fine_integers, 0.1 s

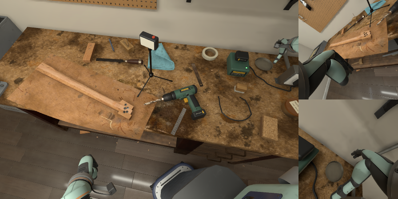R 369 -736 134, 2 -3 -100, 53 -85 4, 81, tips 13 -25 95, 18 103 95, 3 103 97. L 400 259 163, 0 0 -100, -98 18 0, 0, tips 18 -37 67, 14 -40 105, 5 -37 63. Base. Camera 252 101 750, 39 -23 -89, -56 -83 -4
36925,-73625,13353,29873,8537,130,8060,1314,-2487,9484,1782,10335,9493,349,10311,9655,39980,25919,16344,-20157,24075,13,0,1778,-3701,6748,1443,-4018,10460,518,-3666,6259,0,0,0

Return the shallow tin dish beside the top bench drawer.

36145,-70096,14764,29878,8963,49,8060,1235,-2538,9431,1782,10331,9498,354,10327,9649,39999,25887,16346,-20163,24082,0,0,1820,-3740,6715,1424,-4027,10493,543,-3704,6308,-2,9,0
